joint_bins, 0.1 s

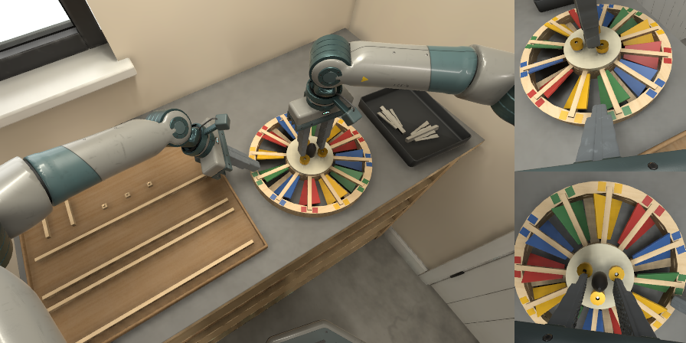R joints 90 27 -89 94 -90 91 61, 632 -108 933, 0 0 -100, -11 99 0, 42. L joints 99 33 -116 93 130 -41 124, 639 43 904, -3 -62 -79, -100 5 0, 0. Torso joints 667. Base. Camera 248 128 1549, 49 -12 -86, -28 -96 -3

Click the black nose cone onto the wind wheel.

130 128 129 128 130 130 128 84 131 129 129 129 128 127 130 0 128 128 128 128
